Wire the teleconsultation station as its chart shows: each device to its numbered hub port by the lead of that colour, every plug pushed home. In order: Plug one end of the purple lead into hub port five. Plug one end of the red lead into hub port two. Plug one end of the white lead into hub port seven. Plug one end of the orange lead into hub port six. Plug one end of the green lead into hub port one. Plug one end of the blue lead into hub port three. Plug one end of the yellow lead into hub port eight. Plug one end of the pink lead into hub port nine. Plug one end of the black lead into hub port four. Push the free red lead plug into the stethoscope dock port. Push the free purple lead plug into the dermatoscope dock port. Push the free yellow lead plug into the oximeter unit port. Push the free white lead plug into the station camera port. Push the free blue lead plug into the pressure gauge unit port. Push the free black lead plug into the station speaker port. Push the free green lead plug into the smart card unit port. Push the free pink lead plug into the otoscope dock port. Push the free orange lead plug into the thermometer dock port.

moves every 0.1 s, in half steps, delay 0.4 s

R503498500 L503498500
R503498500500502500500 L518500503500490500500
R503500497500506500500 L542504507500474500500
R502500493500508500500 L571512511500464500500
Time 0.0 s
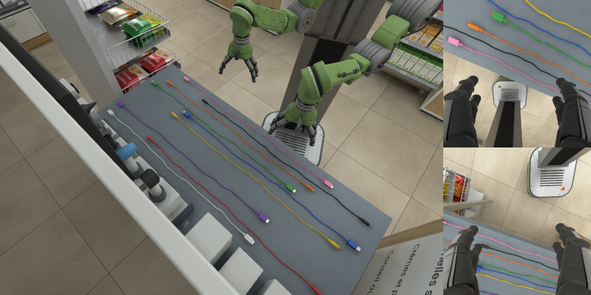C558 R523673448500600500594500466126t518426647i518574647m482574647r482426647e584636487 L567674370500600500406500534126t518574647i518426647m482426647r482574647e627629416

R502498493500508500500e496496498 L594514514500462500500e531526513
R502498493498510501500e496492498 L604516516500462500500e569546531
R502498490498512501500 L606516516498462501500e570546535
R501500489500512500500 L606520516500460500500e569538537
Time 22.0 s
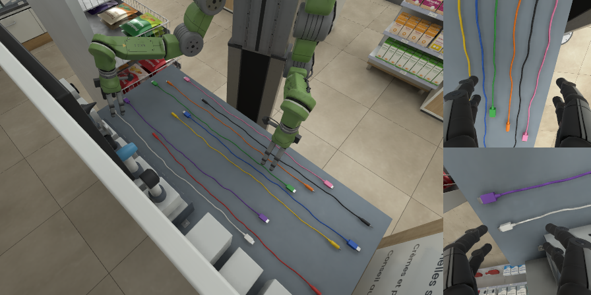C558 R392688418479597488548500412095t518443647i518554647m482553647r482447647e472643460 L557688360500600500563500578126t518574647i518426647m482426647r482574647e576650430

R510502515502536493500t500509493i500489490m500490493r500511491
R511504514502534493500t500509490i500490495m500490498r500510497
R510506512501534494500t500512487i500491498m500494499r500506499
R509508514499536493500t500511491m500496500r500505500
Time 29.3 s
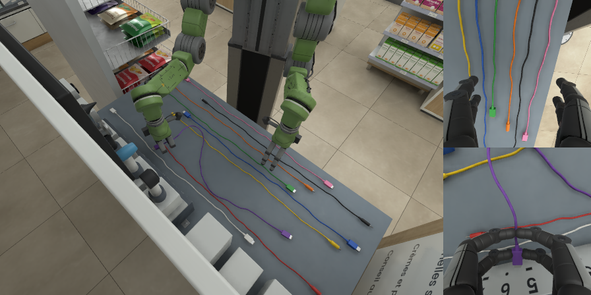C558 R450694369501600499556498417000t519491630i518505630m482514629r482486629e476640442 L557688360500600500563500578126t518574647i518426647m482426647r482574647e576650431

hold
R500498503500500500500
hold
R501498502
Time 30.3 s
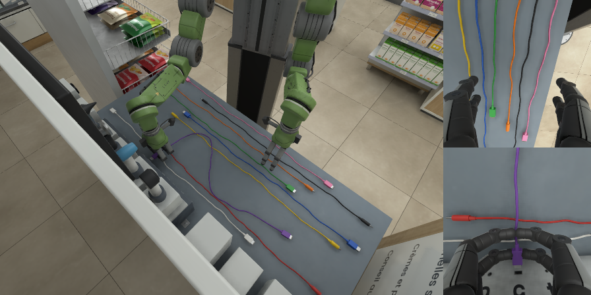C558 R446699365502600498571497430000t519491630i518505630m482514629r482486629e473639438 L557688360500600500563500578126t518574647i518426647m482426647r482574647e576650431

R485500489504496505500
R487498487
R491498492
R493498495
R495498497
R495496497
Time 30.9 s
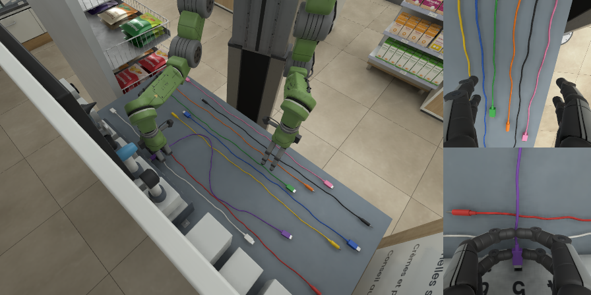C558 R445699363500600500573500431000t519491630i518505630m482514629r482486629e473638435 L557688360500600500563500578126t518574647i518426647m482426647r482574647e576650431

hold
hold
R493496495
R491496492
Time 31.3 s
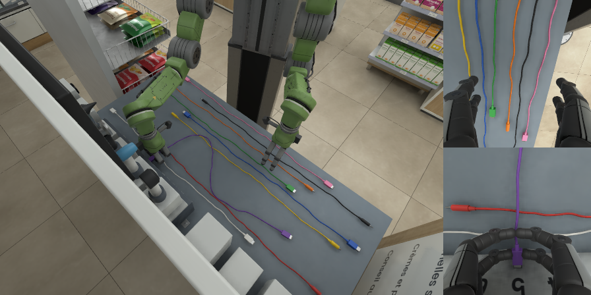C558 R444699362500600500573500431000t519491630i518505630m482514629r482486629e472638434 L557688360500600500563500578126t518574647i518426647m482426647r482574647e576650431

R488494489
R487494487
R486494486
R486492486
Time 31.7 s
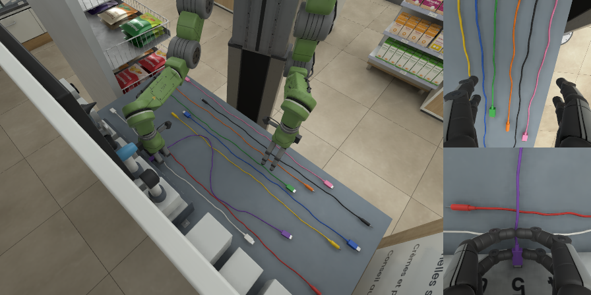C558 R443699362500600501573500431000t519491630i518505630m482514629r482486630e471638433 L557688360500600500563500578126t518574647i518426647m482426647r482574647e576650431

R490494490
hold
hold
R497496500
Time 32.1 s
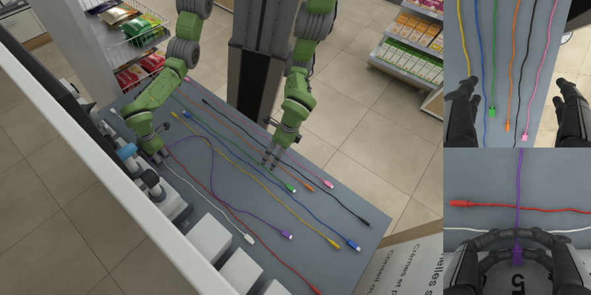C558 R442699361501600501573500431000t519491630i518505630m482514629r482486630e471637432 L557688360500600500563500578126t518574647i518426647m482426647r482574647e576650431

R502496506
R505498506
hold
hold
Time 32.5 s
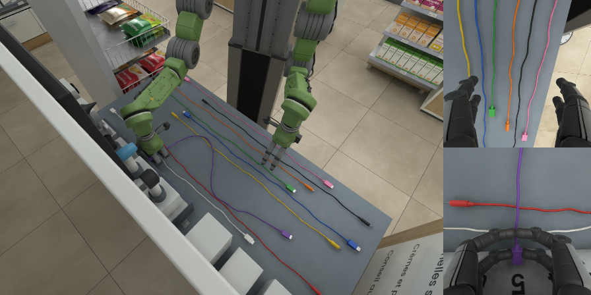C558 R442699361500600501573500431000t519491630i518505630m482514629r482486630e470637431 L558688360500600500563500578126t518574647i518426647m482426647r482574647e576650431

hold
hold
R503498503t500518486i500473477m500474481r500526481
R501498502t500509492i500485487m500482489r500518489
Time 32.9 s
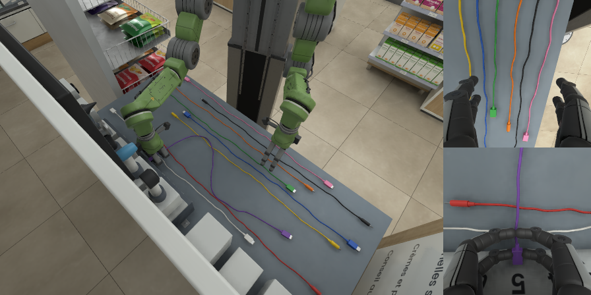C558 R442699361500600500573500431000t519491630i518505630m482514630r482486630e471637433 L557688360500600500563500578126t518574647i518426647m482426647r482574647e576650431

Rt500497498i500503497m500497498r500503498
Rt500490500i500513500m500504501r500496501
Rt500489502i500515501m500505501r500495501
Ri500512502m500505501r500495501
Rt500498501i500505501r500498500
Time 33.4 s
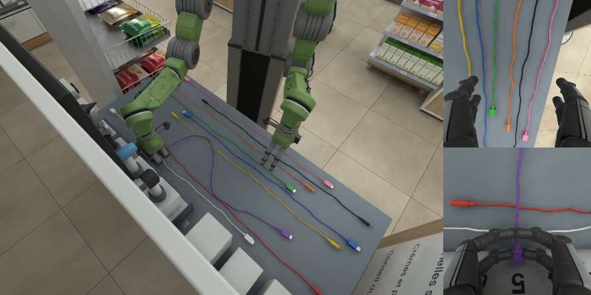C558 R442699361500600500573500431000t519491630i518505630m482514630r482486630e471637432 L557688360500600500563500578126t518574647i518426647m482426647r482574647e576650431

R500498503i500501500m500501500
R501488504t500501500i500499500
R504476505m500499500
R506462508
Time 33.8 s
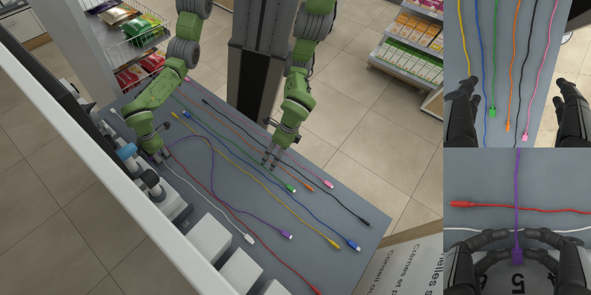C558 R443699361500600500573500431021t519481631i518518630m482518631r482482631e471637432 L557688360500600500563500578126t518574647i518426647m482426647r482574647e576650431

R510456512500502500500m500499500
R507464515500516500500i500501500m500501500
R503480516500528500500m500501500
R498486517500536500500
